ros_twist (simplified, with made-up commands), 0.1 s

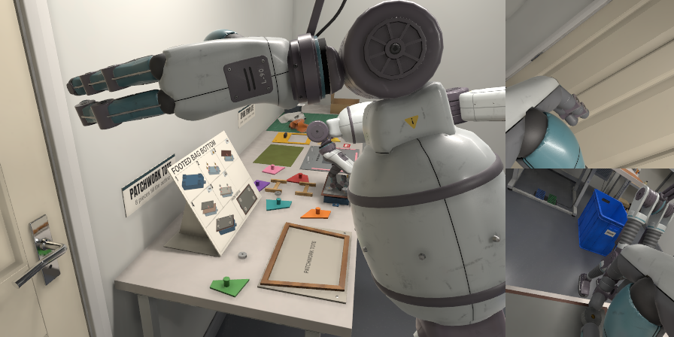R 626 -564 47, 0 -1 -100, -92 40 0, 8, tips 24 37 133, 27 76 135, 9 55 82. L 839 366 588, 89 -45 -9, -43 -88 19, 119, tips 21 14 152, 30 -130 154, 6 -130 154. Base. Camera 608 736 636, 26 -89 -36, -96 -28 -1

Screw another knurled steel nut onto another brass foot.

right_twist: {linear: {x: 0.000, y: -0.006, z: -0.010}, angular: {x: 0.04, y: -0.06, z: -1.84}}
right_gripper: {position: 0.000}
right_thumb: {thumb_x: 0.000, thumb_y: 0.000, thumb_z: 0.000}
right_index: {index_x: 0.000, index_y: 0.000, index_z: 0.000}
right_middle: {middle_x: 0.000, middle_y: 0.000, middle_z: 0.000}
left_twist: {linear: {x: 0.000, y: 0.000, z: 0.000}, angular: {x: 0.00, y: 0.00, z: 0.00}}
left_gripper: {position: 0.119}
left_thumb: {thumb_x: 0.000, thumb_y: 0.000, thumb_z: 0.000}
left_index: {index_x: 0.000, index_y: 0.000, index_z: 0.000}
left_middle: {middle_x: 0.000, middle_y: 0.000, middle_z: 0.000}
cmd_vel: {linear: {x: 0.000, y: 0.000}, angular: {z: 0.00}}
